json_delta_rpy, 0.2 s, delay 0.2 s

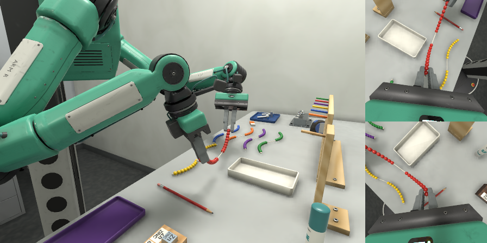R 289 -443 106, 37 1 -93, -2 -100 -1, 11. L 470 -270 104, -32 -42 -85, -81 59 1, 11. Camera 100 -850 313, 32 91 -27, 94 -33 -1

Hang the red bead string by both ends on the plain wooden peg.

{"right": {"grip": 0.00}, "left": {"grip": 0.00}}
